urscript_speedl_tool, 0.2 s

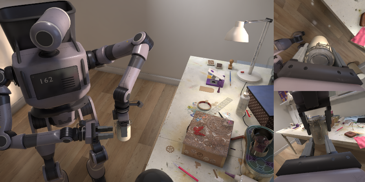R -129 859 830, 98 8 16, 16 1 -99, 36. L -67 843 838, 0 100 -1, 15 -1 -99, 72. Camera 995, 0 59 81, 100 0 0

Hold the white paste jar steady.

speedl(in_tool([0.004, 0.004, 0.053, 0.00, 0.00, 0.00]), a=5) # right
rq_move(158) # right
speedl(in_tool([0.000, 0.000, 0.000, 0.00, 0.00, 0.00]), a=5) # left
rq_move(88) # left
